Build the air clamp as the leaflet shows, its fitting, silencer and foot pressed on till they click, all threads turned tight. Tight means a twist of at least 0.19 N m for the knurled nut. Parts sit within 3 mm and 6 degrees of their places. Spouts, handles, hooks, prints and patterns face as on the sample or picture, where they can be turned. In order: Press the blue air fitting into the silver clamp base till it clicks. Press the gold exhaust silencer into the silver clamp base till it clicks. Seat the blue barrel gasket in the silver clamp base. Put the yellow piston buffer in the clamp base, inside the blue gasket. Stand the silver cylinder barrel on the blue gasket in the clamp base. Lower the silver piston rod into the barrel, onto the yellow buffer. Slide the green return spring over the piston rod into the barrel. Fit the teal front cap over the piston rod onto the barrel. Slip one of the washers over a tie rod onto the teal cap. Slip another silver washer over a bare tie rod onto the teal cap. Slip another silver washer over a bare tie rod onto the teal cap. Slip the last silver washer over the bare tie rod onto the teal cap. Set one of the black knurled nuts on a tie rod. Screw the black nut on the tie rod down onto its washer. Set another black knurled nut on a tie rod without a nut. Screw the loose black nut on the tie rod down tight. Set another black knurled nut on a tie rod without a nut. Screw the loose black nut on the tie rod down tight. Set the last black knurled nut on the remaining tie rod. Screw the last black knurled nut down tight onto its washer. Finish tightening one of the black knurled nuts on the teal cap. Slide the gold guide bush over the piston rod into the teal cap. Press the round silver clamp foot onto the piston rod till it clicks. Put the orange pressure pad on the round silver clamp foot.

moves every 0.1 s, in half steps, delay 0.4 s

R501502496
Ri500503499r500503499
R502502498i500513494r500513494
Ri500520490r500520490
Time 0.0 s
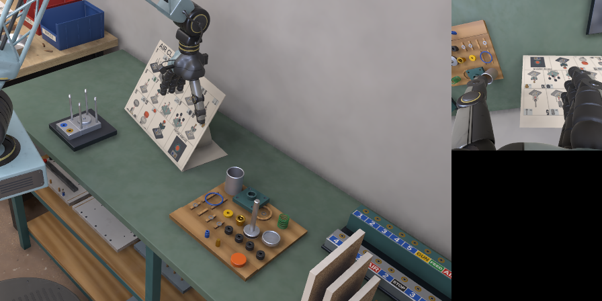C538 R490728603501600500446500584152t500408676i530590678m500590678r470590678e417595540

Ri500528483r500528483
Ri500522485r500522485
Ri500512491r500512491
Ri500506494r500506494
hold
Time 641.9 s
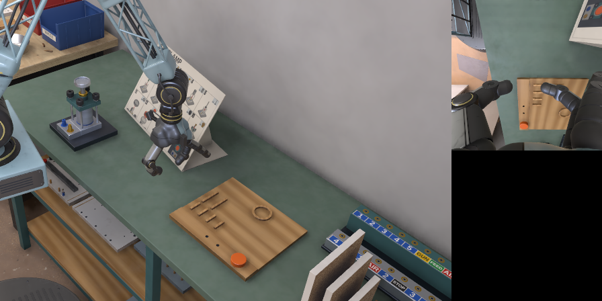C538 R484759558500600500573500568052t500461661i530623658m500537663r470624657e418597552

R578532418e540526494
R578530418
R578530418
R578530420
R575530422
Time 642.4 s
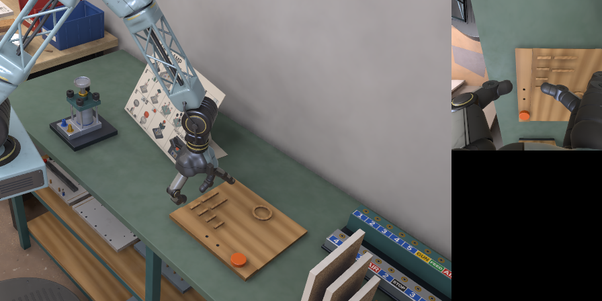C538 R503766537500600500573500568052t500461661i530623658m500537663r470624657e436606545

R573530425
R570528429
R565528434
R557526442
R544524454
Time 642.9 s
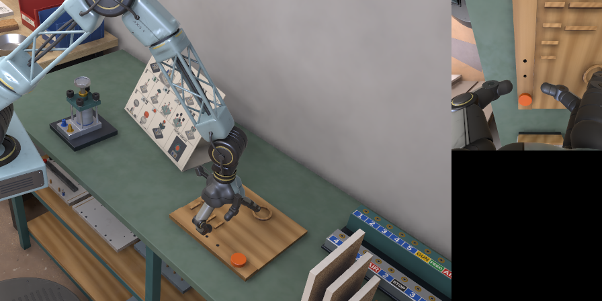C538 R522773517500600500573500568052t500461661i530623658m500537663r470624657e452618535

R529518469
R515512485
R507508493
hold
hold
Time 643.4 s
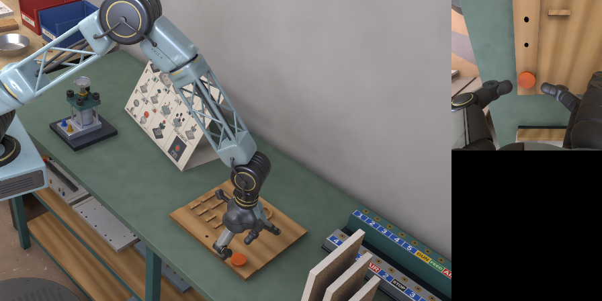C538 R536779502500600500573500568052t500461661i530623658m500537663r470624657e463629526

hold
hold
hold
R502504500
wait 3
R502512498t500503497m500496497
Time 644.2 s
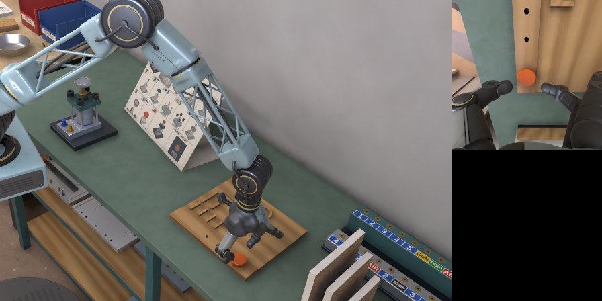C538 R537780501501600500573500568052t500461661i530623658m500537663r470624657e464630525

R504524499t500505498i500500499m500491497r500498501
R504534499t500501498i500501499m500499498r500500499e497496532
R504538499t500501500m500498499r500501499e500498531
R502532500i500505496m500502500
R502522500t500501500
R502512498i500502498m500501500
hold
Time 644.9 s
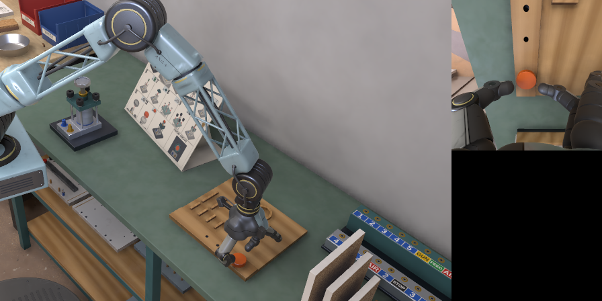C538 R537784501500600500573500568044t500464658i530621660m500532661r470623658e466633525

hold
R502504498500500502500
hold
hold
hold
Rt500501500m500496500
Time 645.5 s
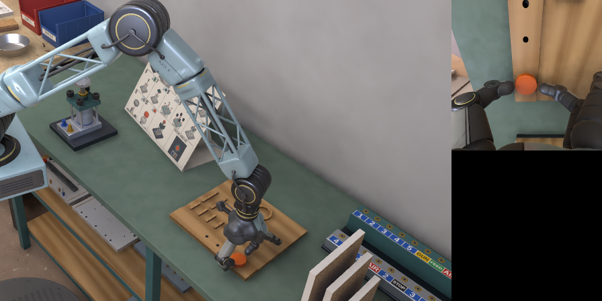C538 R537788502501600500573500568045t500465658i530624657m500533660r470625657e468635525

R502506498t500503500m500495500
Rm500495500
Rt500505500m500495500
Rt500506500m500495500
Rt500502499m500497499
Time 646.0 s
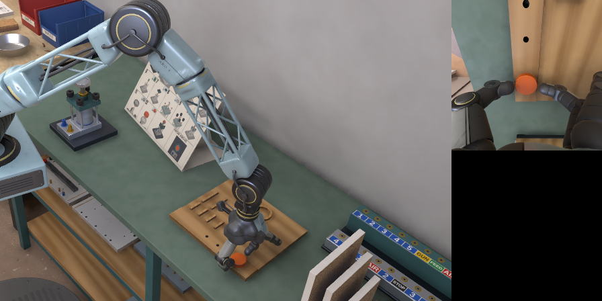C538 R537788502500600500573500568043t500465658i530624657m500532660r470625657e468636526

Rt500502498i500496503m500494497r500496504
R497500504t500503498i500494505m500493497r500494506
R489492512i500493506r500493506
R475480530i500494505r500497503
R457472548t500505498i500494505m500493497r500498502
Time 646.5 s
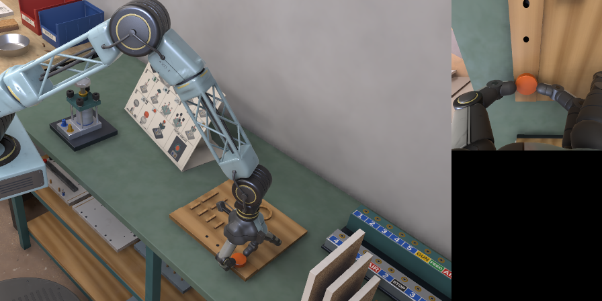C538 R537788502500600500573500568036t500469658i530624657m500528661r470625657e468636526

R442468564i500495503r500497503
R434468570t500506498i500496503m500492497r500497502
R432468574i500496502m500491497r500497502
R429470575t500507497i500494504m500490496r500497502
R427470577m500489496r500494504
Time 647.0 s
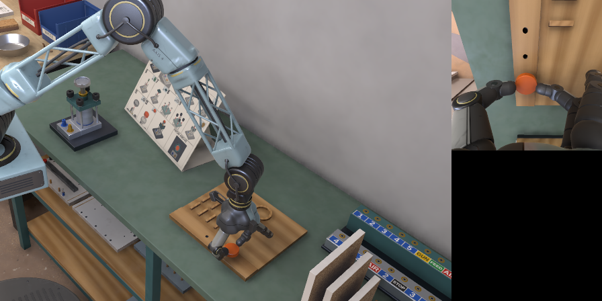C538 R530783509500600500573500568035t500468658i530615665m500527660r470619662e464630529

R427470579t500508497i500494504m500488495r500493504
R427470579i500495503m500487495r500494504e412440570
R427470579t500509496i500496502m500486494r500493504
R425470578t500510496i500496502r500492504
R425470578i500495502m500485494
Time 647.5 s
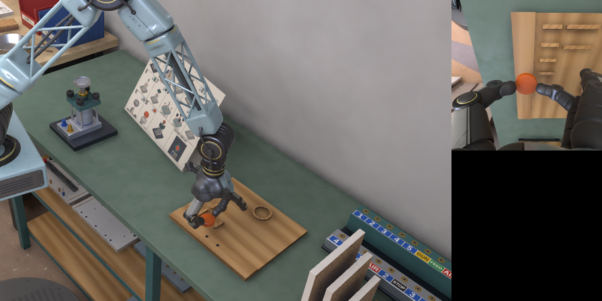C538 R512775528501600500573500568035t500469658i530607670m500527660r470612667e450616539

R427470579i500495503m500484493r500493504
R427470579i500495503r500495503
R427470579
R427470579i500497501r500496501
R427470579
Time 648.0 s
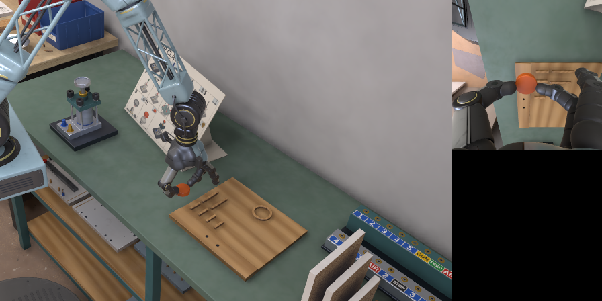C538 R492766549501600500573500568035t500469659i530600674m500527660r470601673e432604549

R427470579
R425470578
R427470579
R427470577
R427470577
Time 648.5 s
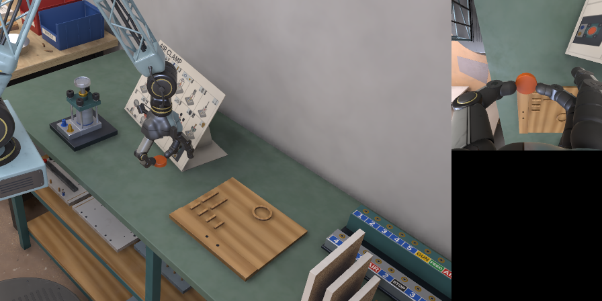C538 R473758570501600499573500568035t500469659i530595676m500527660r470594676e412595555

R427470579
R427470579
R427470579
R427470579
R427470579
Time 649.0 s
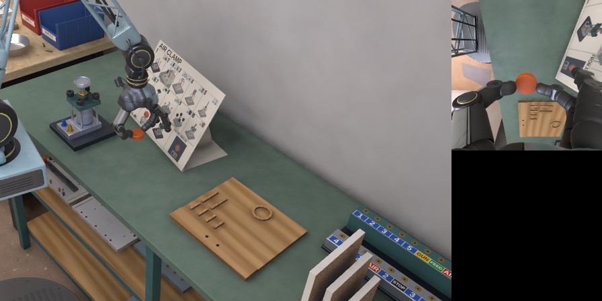C538 R453749590501600499573500568035t500469659i530595676m500527660r470594676e394589554

R427470579
R427470579
R429470577
R431474576
R431476576
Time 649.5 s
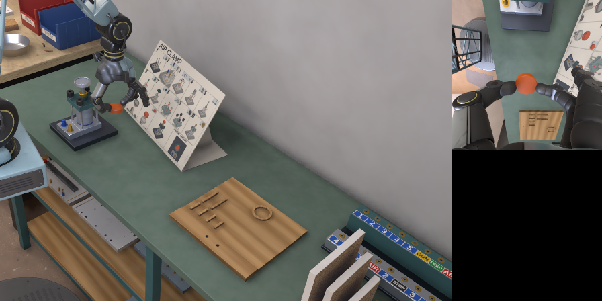C538 R433741611501600499573500568035t500469659i530595676m500527660r470594676e382586551

R432482574e482508549
R434490570
R440504565
R450518553
R468528534
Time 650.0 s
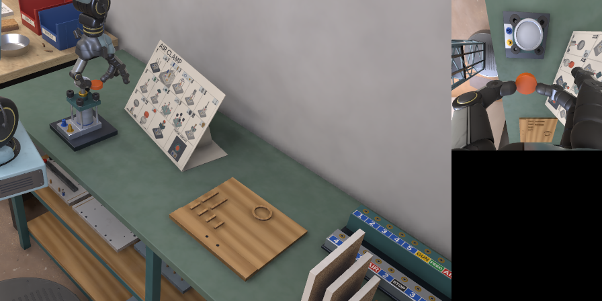C538 R415733631500600499573500568035t500469659i530595676m500527660r470594676e376586551

R487530516
R500524502
hold
hold
hold
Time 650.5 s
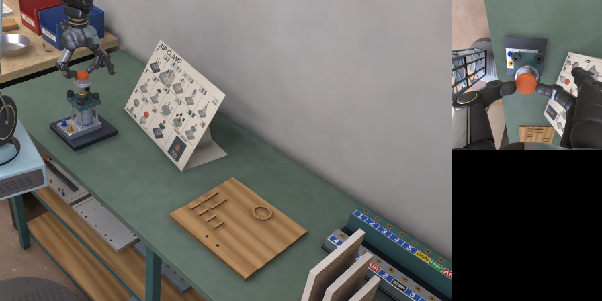C538 R402736645500600499573500568035t500469659i530595676m500527660r470594676e374587559

hold
hold
hold
R504500499
hold
hold
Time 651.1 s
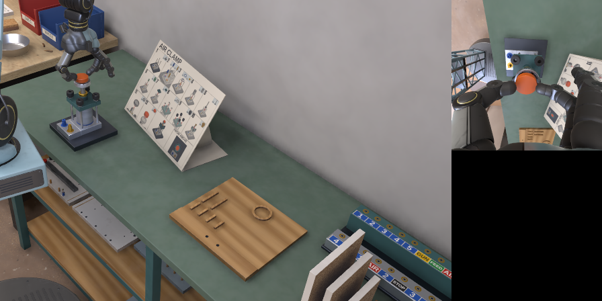C538 R401738645500600500573500568035t500469659i530595676m500527660r470594676e375588561

hold
R507502497
R511504496
R511504496
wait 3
R502506498500500498500
R502510498
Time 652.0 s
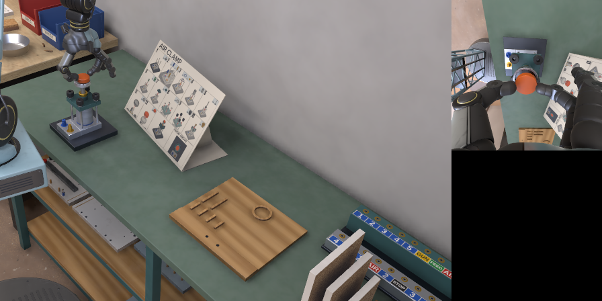C538 R403738644500600500573500568035t500469659i530595676m500527660r470594676e375588561

R502512498
R502512498
R503514496
R503518496
Rt500511495i500499500m500485495r500500501
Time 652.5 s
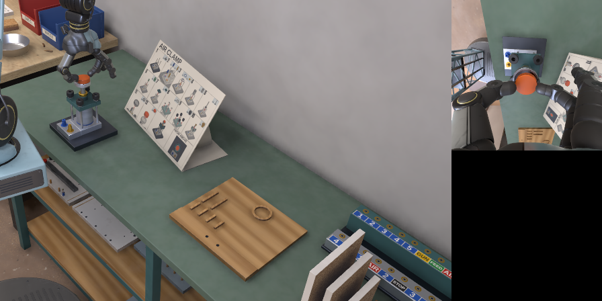C538 R403739645501600500573499568035t500469659i530595676m500527660r470594676e375588562

hold
hold
R503518496
R503520496
R505524497
R505524497
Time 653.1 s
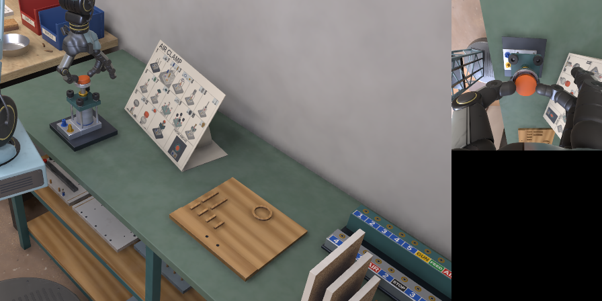C538 R403740645501600500573499568035t500468658i530594676m500527659r470595676e375588563

R503524496
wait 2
R500524498t500516494i500503499m500477491r500503498
R496526499t500522491m500469485r500502499
Ri500501500r500501499
Rm500468485r500499500
R498520498t500522491i500498501
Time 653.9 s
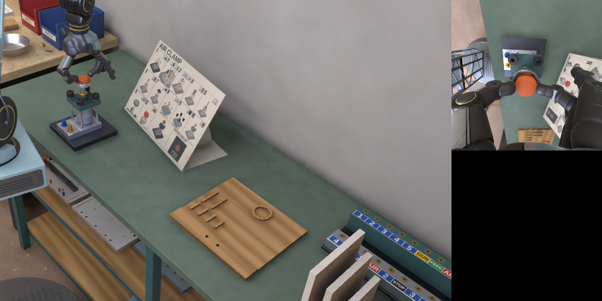C538 R403740645501600501573499568036t500468657i530594676m500527658r470595677e375588563

R500514498
R500512498
R500508498
hold
hold
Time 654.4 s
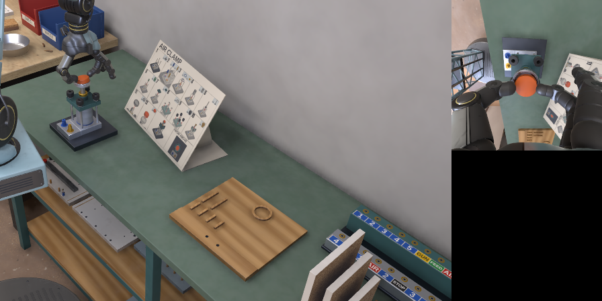C538 R402740645501600500573499568035t500468657i530596676m500527658r470595676e375589563

hold
R502506498t500519491i500499500m500472486r500499501
R502502500t500516493m500475489
R500502502t500515493m500477490
R497502504t500514494m500480492
Rt500513494m500481492
R498504502m500482493
Rt500512494m500483493
Rt500511495
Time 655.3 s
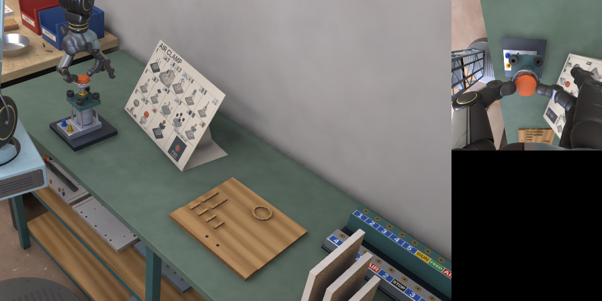C538 R402740645501600500573499568034t500469659i530594676m500527659r470594677e375588563

hold
Rt500513494m500481492
R502500498m500480491
hold
R502498498
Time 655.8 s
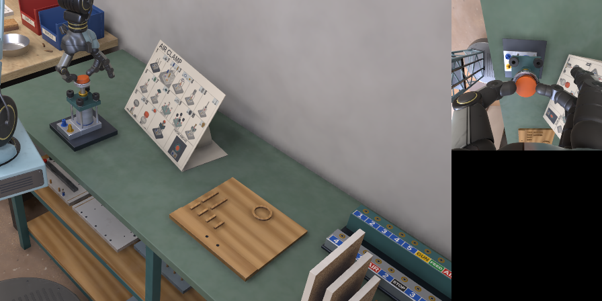C538 R401740646501600500573499568034t500469659i530594676m500527659r470594677e375588563

R502496498
R500498500
R500498502
hold
hold
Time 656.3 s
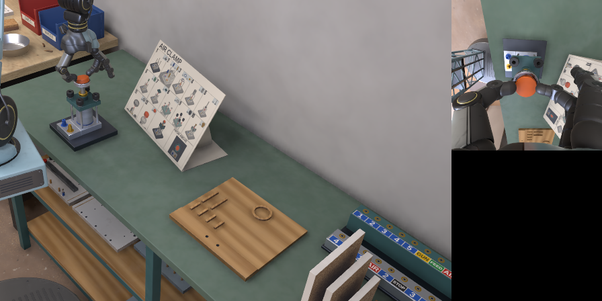C538 R401739646501600500573499568034t500469659i530594676m500526660r470594677e375588563

hold
hold
hold
hold
R503502496
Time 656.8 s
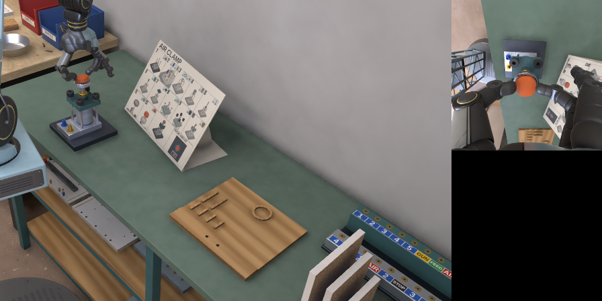C538 R401739646501600500573499568034t500469659i530594676m500526660r470594677e375588562

R503504496
R503506496
R503508495
R505508495
R505510495
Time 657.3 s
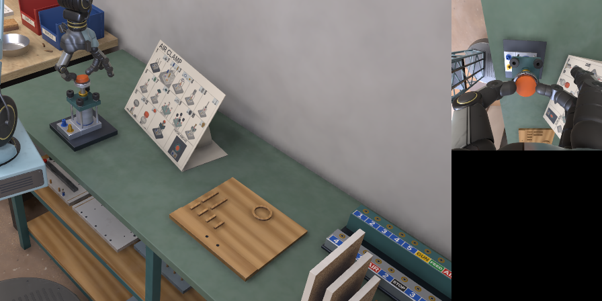C538 R401739646501600500573499568034t500469659i530594676m500526660r470594677e375588562

hold
R505512497
R505514497
hold
hold
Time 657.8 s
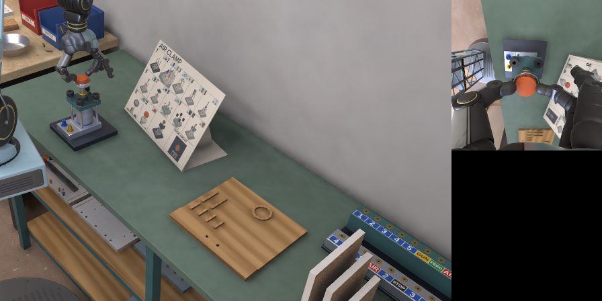C538 R401740646501600500573499568034t500469658i530594676m500527660r470594677e375588563

hold
hold
R503512496t500515493m500476487
R503518496t500516493m500475487
R505522497
R505524497t500516493m500475488
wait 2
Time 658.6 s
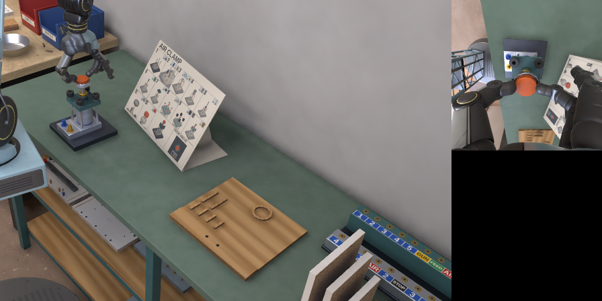C538 R401740646501600500573499568035t500469658i530594676m500527660r470594677e375589563

R503516496
R503510496
R503506496
R505504497
R505504497
hold
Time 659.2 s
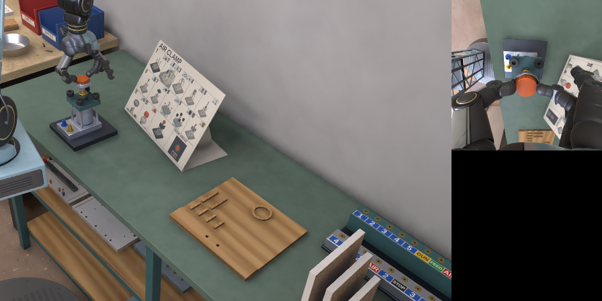C538 R401741645501600500573499568035t500469657i530594676m500527659r470594677e375589564

hold
Rt500508497m500487495
R503504496t500500499m500499500
Rt500499500m500501500
hold
Rt500498500m500501500
R504502499t500498500i500502499m500502500r500502499
Rt500495500i500504498m500506500r500504498
Rt500496500i500517491m500506500r500516491
Ri500520489r500520489
Rt500499500i500517490m500501500r500520488
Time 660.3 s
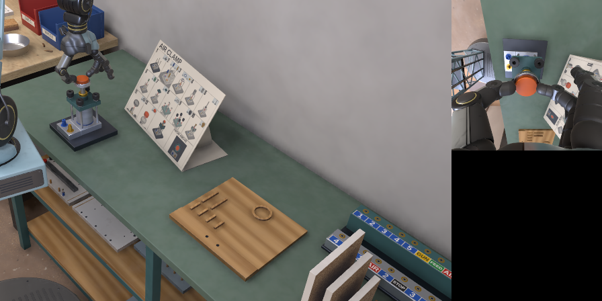C538 R401741645501600500573499568037t500468658i530594676m500528659r470594677e375589563

Ri500513490m500500501r500515489
Ri500510492
Ri500508494r500505496
Ri500505496r500505496
hold
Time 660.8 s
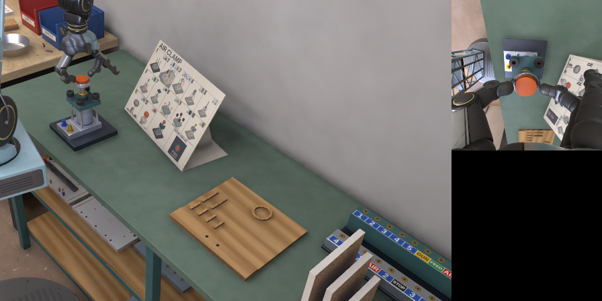C538 R401741645501600500573499568046t500464657i530615665m500534659r470617664e375589563

R503500496r500503497
R501490494i500503497
R500478490
R495458476r500504497
R491442463
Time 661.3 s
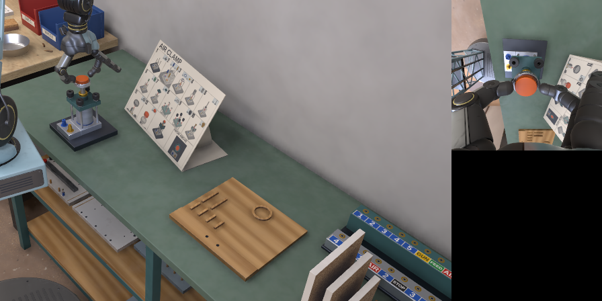C538 R401741645501600500573499568046t500464657i530622660m500534660r470623659e375589563

R489432455r500502498
R487432452i500504496
R488442459
R490454467
R495472476
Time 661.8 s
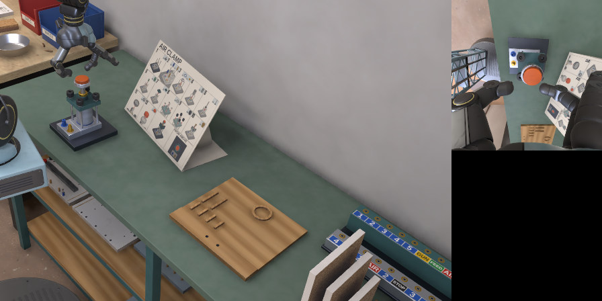C538 R399731640501600501573499568046t500464657i530622660m500534660r470625657e373586554

R497486483
R500496490
hold
hold
hold
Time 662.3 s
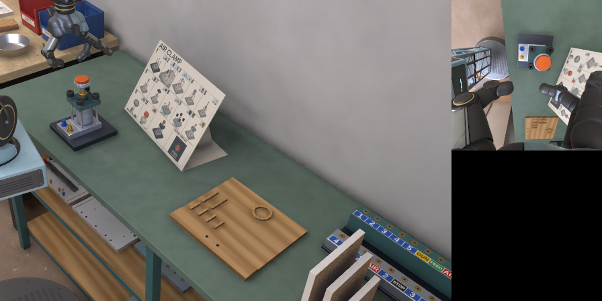C538 R396719632501600501573499568046t500464657i530622660m500534660r470625657e369584535

hold
hold
hold
hold
hold
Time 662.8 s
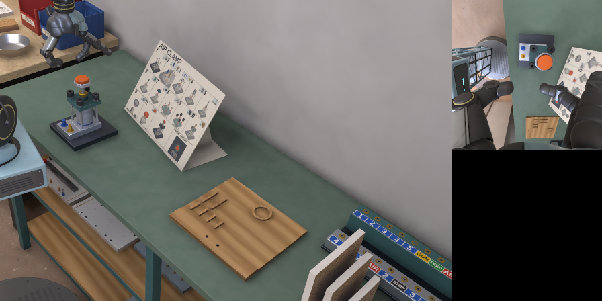C538 R396718631501600500573499568046t500464657i530622660m500534660r470625657e369584534

hold
hold
hold
hold
hold
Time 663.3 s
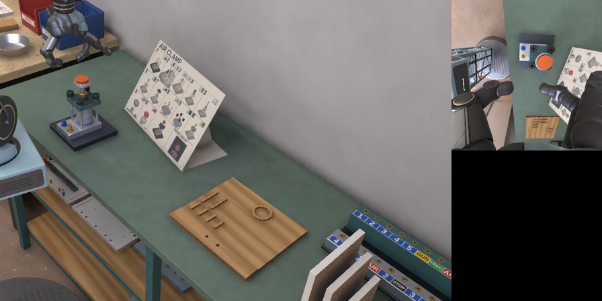C538 R396718631501600500573499568046t500464657i530622660m500534660r470625657e369584534

done
